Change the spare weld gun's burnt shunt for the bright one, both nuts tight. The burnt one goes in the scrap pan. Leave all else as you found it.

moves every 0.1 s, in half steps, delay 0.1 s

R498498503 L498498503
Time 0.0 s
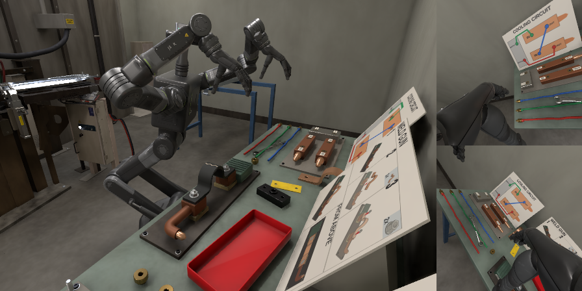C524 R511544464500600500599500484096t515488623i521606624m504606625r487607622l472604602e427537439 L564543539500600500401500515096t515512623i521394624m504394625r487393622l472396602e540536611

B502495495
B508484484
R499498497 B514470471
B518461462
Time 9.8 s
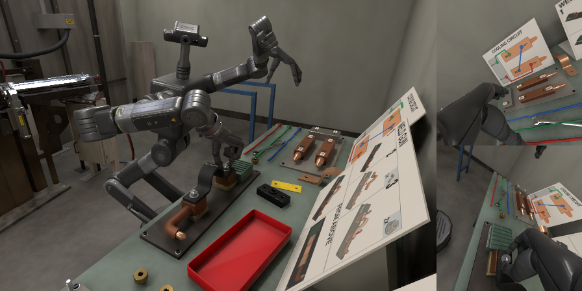C524 R505590416500600501582499558009t514531624i515564626m507545562r490542556l478542550e414557416 L564543503500600500404500528096t515512623i521394624m504394625r487393622l472396602e550536577

R497496501498596499500i500502500m500497504r500499504l501497503
R496496502498606499500r500499504
R498496503498600499500m500499503l501499502
R501498503500596500500t501500500m500500502r500500502l500500502
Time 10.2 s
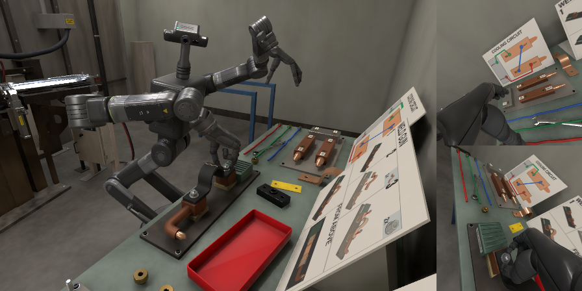C524 R505590415500600500600500510011t514528624i515567626m507542566r490541560l478539553e405548422 L564543503500600500404500528096t515512623i521394624m504394625r487393622l472396602e550536577

R501498503499596497500m500501505r500501503l500501504
R501496503499596497500r500500504l500500503
R501496503500598500500m500501504r500500502l501500503e542452498
R501496503500602500500r500500502l500500502
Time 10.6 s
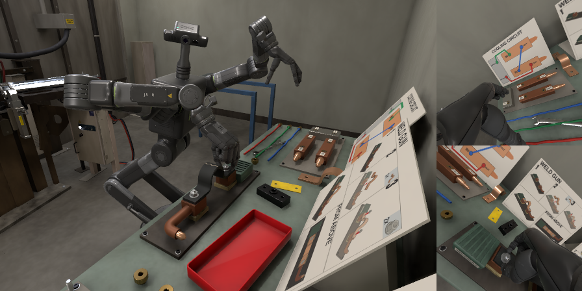C524 R505590415500600500586500449012t515528624i515567626m507543570r490541563l478540557e405537426 L564543503500600500404500528096t515512623i521394624m504394625r487393622l472396602e550536576

R501498503500604500500m500500502r500500501
R501498503499604497500m500500502r500499501l500500501e592456485
R500498500498606499500r500499501
R499496502500614500500e619416521
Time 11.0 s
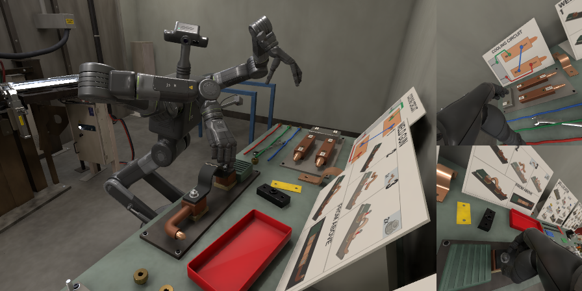C524 R505590415500600500534500406012t515528624i515567626m507543573r490541565l478540559e420530423 L564543503500600500404500528096t515512623i521394624m504394625r487393622l472396602e550536576

R500498504500620500500
R500498504500622500500
R501498503500624500500t500503501i500495500
R499498502500624500500t500504501i500494500
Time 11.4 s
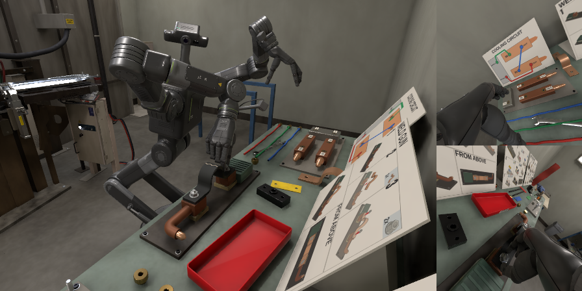C524 R505590415500600500458500409012t515528624i515567626m507543574r490540566l478539559e443515427 L564543503500600500404500528096t515512623i521394624m504394625r487393622l472396602e550536576

R499498502500606500500t500505500i500494500
R499496502500562500500t500506500i500494500
R499496502500522500500t500506500i500498500
Rt501504498i501494498
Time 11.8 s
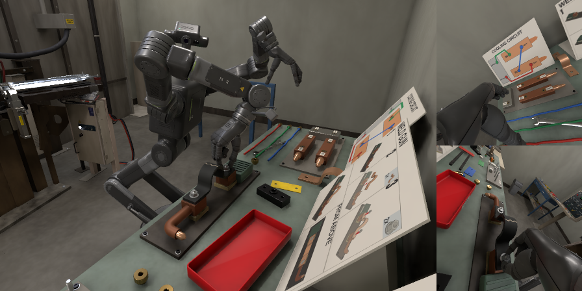C524 R506590415499600500410499456005t514532625i515562626m507543574r490540566l478539559e457513430 L564543502500600500404500528096t515512623i521394624m504394625r487393622l472396602e550536576

Rt502508497i502490497m500500498r500501498l501500499
Rt502512495i502487495m500500497r500500497l501500497
Ri502488496m500500497r500500497
R498496503501498498500t502513496i502488496m500500497r500500497l501500498
R498496503501464498500m500500497r500500497l500500498
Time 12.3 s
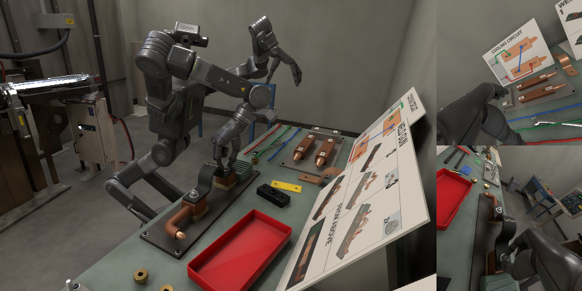C524 R506590415499600500410499457004t515533624i516560626m507543571r490540563l479540557e457513430 L564543503500600500404500528096t515512623i521394624m504394625r487393622l472396602e550536576

R499496502500420500500m500500497r500500497l500500498
R499496502498386499500
R499496502498378499500m500500497r500501497l500501498
R499496502499378497500
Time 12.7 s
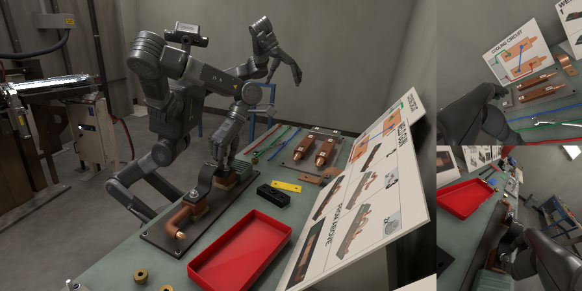C524 R505590415499600500436500423004t516533624i516560626m507544568r490540560l479540554e449514429 L564543503500600500404500528096t515512623i521394624m504394625r487393622l472396602e550536576

R499496502500378500500t500512497i502487496m500500497r500501498l500501498
R500496504500380500500e378568480
R500496504499382502500m500501498r500501499l500501498e381548505
R500496504498384499500e389540518
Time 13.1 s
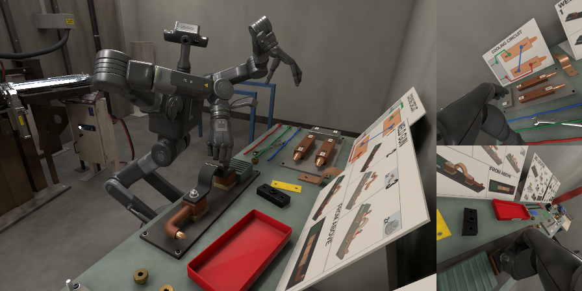C524 R505590415500600501512501401004t516533624i516560626m507544564r490541557l478541552e426525423 L564543502500600500404500528096t515512623i521394624m504394625r487393622l472396602e550536576

R498498506498390499500
R498498506500394500500r499501499
R500498504500402500500
R500496504503408499500e466552497
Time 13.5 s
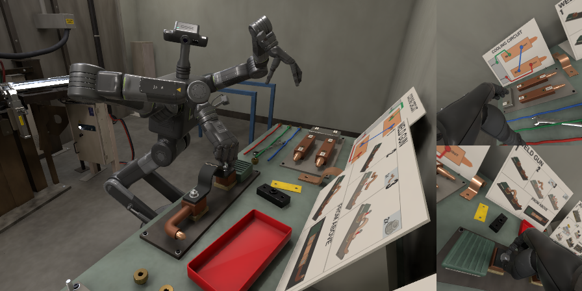C524 R505590415500600499577500436003t514534624i515561626m507545563r490542556l478542551e408533426 L564543503500600500404500528096t515512623i521394624m504394625r487393622l472396602e550536577

R498498503503410499500
R498498503502408501500
R497496505502402501500
R497498505502394501500
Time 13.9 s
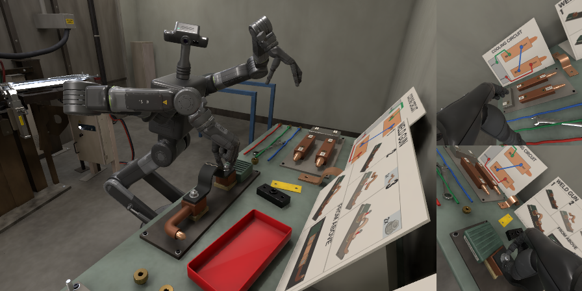C524 R506590415500600500600500493004t514534624i516561626m507545563r490542556l478542551e404543424 L564543503500600500404500528096t515512623i521394624m504394625r487393622l472396602e550536577

R498498506500394500500t502507498i502490497
R498496506500426500500t501502499i501497499
R497496505502462501500t501500500i500501500
Rt500501500i499503500
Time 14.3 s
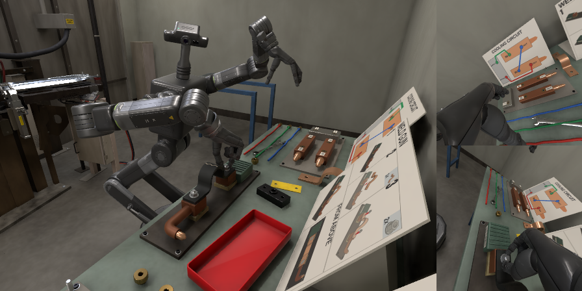C524 R506590415501600500584499554005t514532625i516560626m507545563r490542556l478542551e413555417 L564543502500600500404500528096t515512623i521394624m504394625r487393622l472396602e550536577

Rt500499500i499503500
Ri499503500
R499498502499512502500t501495500i500505500m500500502r500499502l500499501
R499498502499552502500t501496500i500503500r500499504l500499504
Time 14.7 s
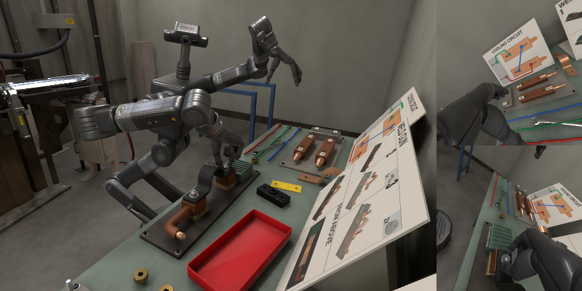C524 R505590416500600501582500558009t514531625i515565626m507545563r490542556l478542551e414556416 L564543503500600500404500528096t515512623i521394624m504394625r487393622l472396602e550536577

R499498502500590500500m499499507l501498506
R496496502498606499500m499499504r500499506l500500504
R498496503498602499500l500500503
R498496503498598499500m500500502r500499505
